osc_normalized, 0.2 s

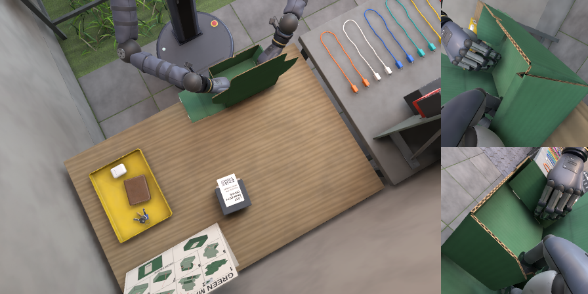R 560 -96 19, 22 4 -97, 3 100 5, 0, tips 19 41 123, 22 54 125, 5 51 124, -12 49 121, -27 50 109. L 577 124 30, 49 -1 -87, 4 100 2, 31, tips 15 -26 123, 20 -72 125, 4 -73 124, -13 -71 122, -27 -73 109. Base. Camera 927 -303 1174, -14 7 -99, 48 88 0

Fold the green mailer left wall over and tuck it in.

[0.000, 0.000, 0.000, 0.000, 0.000, 0.000, 1.00, 0.000, 0.000, 0.000, 0.000, 0.000, 0.000, 0.000, 0.000, 0.000, 0.000, 0.000, 0.000, 0.000, 0.000, 0.000, 0.007, 0.020, -0.007, 0.016, -0.027, 0.000, 0.73, -0.002, -0.016, -0.004, -0.001, 0.015, -0.002, 0.000, 0.009, 0.002, 0.000, 0.000, 0.000, 0.000, 0.000, 0.000, 0.000, 0.000, 0.000]
